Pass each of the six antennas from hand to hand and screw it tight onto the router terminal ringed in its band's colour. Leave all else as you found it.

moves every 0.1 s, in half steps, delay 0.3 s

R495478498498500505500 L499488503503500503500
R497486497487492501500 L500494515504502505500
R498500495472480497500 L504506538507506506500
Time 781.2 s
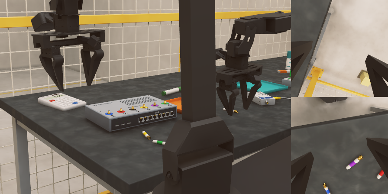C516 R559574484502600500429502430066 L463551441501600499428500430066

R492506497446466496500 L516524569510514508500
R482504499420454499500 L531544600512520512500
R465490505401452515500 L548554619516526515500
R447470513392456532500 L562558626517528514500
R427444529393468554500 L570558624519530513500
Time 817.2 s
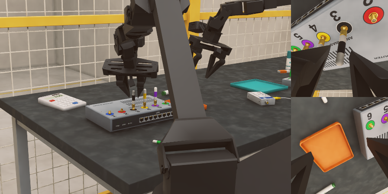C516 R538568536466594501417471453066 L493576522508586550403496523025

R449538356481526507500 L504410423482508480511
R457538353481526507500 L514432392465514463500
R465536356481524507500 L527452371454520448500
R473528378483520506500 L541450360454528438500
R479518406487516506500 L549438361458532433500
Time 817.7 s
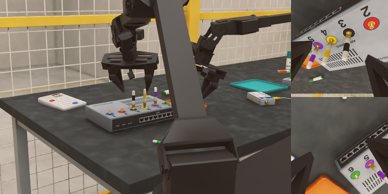C516 R529579507465594495410465475066 L495570509522591535405513528066

R481502445492510506500 L543424383470530439500
R485490476 L531422413482524451500
L519434450493516470500
L511446475
hold
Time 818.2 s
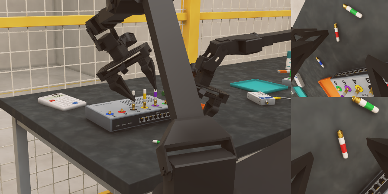C516 R527586491465593492408464486066 L502566486560580503424555534066

L504462498508502498500
hold
R487478501499502507460
R483488501498502505500
R478500501
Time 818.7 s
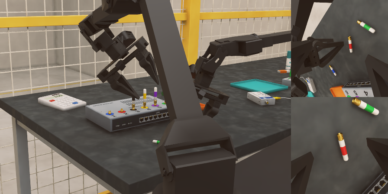C516 R527586491465593492408464486065 L503563483565576499429562535066

R475512503
R473520504
R472518502
R474514501
R483508501
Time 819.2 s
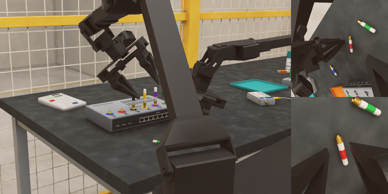C516 R525591491465593492408464486026 L503563483565576499429562535066

R490504502499500503474
R493502503
hold
hold
hold
hold
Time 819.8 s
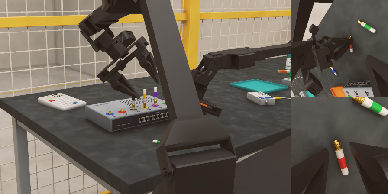C516 R523595491465593491408464486027 L503563483565576499429562535066

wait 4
R489448501499502507500
R485400500501498513500
R488364497509490520500
R486334493519476531500 L503468503508502498500
R486328480535454548500 L519476507511512486500
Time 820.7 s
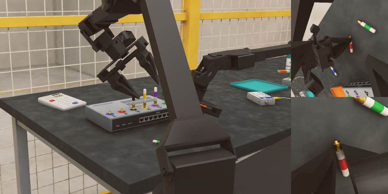C516 R524594492466594492407465486008 L503563483565576499429562535066

R489350467550434556500 L536482512515528471500
R499366450560422563500 L555484514527546448500
R507372439561418562500 L569484510535558433500
R515382441551428554500 L563474508537556432500
R515396451538442544500 L547470507533544443500
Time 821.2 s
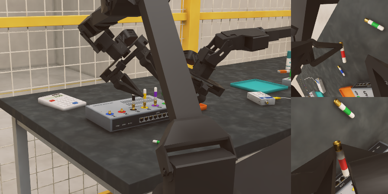C516 R522575489445584501428453448008 L507562483574567494443568546066

R510418473522464529500 L527472505523526463500
R502434490 L511478504515512480500
hold
R497444499499498512500
hold
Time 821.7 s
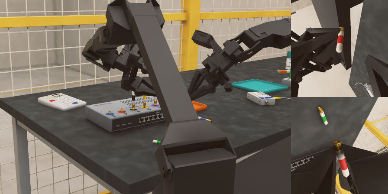C516 R525566480428570496465460415008 L516561484590539481485570570066

hold
L513480500508500498460
L528478498511498499460
L544484495511496499473
L555480495
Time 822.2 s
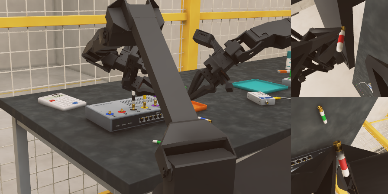C516 R525566481428569497466460415008 L516561484590538481485570570051

L550480495
L536480497510500502476
L519474498
hold
hold
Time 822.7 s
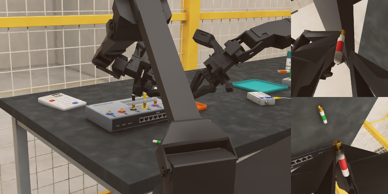C516 R525566481428569497466460415008 L524564482591538483485569570008

hold
hold
R494442501496500511532
hold
hold
L506470504
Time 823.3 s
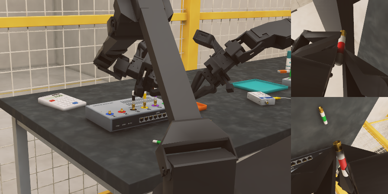C516 R526566480428569497466460415017 L524564482591538483484569570007

R503438501 L503470503509500500500
R516428501498500510500 L502470504
R535434519500504504526 L494472505507500501500
R549452546505510496500 L477478508503500503500
R557492577510518484500 L463486515493490519500
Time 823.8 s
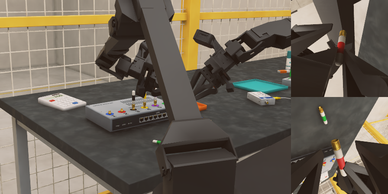C516 R526565481428569497466460415040 L525564482591538483484569571007

R555538607515524475500 L455504523476476544500
R552562628517528470500 L454524530464458569500
R551562635517530470500 L455530536462446586500
R556556633517532470500 L451520542472440592500
R564554629519532469500 L441508545481434592500
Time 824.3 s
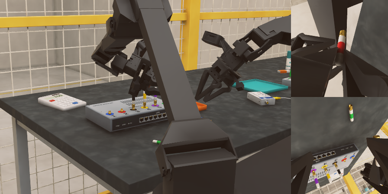C516 R537572495439579510451473417066 L519568484584552485464575556007

R566548615518528472500 L426500549492428589500
R558536597515522475500 L414484557505424588500
R542522567510516484500 L405458566520422583500
R524508537 L402430574535420581500
L405400581551422573500
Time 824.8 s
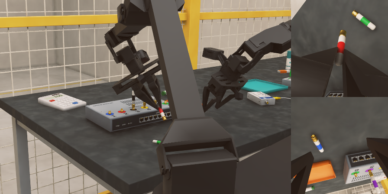C516 R550586521463588532431497428066 L505578493535594503406535503007

L413374588566428567500
L430392587566444553500
L454452576552464538500
L473504556534482522500
L488530536
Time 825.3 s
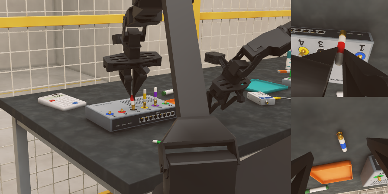C516 R553587524467588534429500430066 L488567507484593534410500457007

L494534520
L499514512
hold
hold
R496488502501500502500
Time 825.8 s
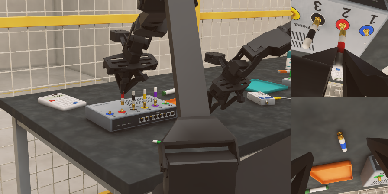C516 R553587524467588534429500430066 L485572514472586544413498450007

hold
hold
L500484509505502502500
L498482514508502503500
L496482520
L496484520
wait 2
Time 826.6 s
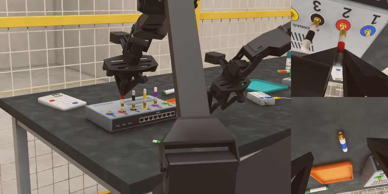C516 R553587524467588534429500430066 L484573515472585545413498450007

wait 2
L498486505
L497494503503500501500
L498500501
L497506499
L499506498
L499500498500504500500
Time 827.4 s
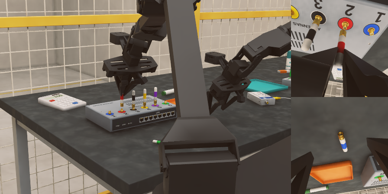C516 R553587524467588534429500430066 L484573516472585545413498451007

L498478501503524503500
L497462503506550504500
L497460503506568504500
L497462503505574502500
L497474503504574500500
